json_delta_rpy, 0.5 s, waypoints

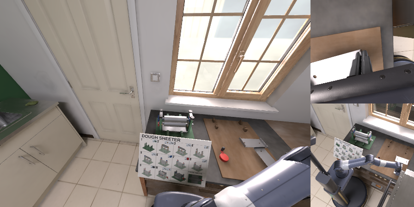R 352 -619 65, 2 -18 -98, -99 -11 0, 2. Base. Camera 27 160 798, 79 8 -61, 10 -99 0

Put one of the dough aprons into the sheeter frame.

{"arm": {"position": {"x": 123.9, "y": 64.8, "z": 73.1}, "rotation": {"roll": 0.4, "pitch": 0.0, "yaw": 15.6}, "grip": 0.00}}
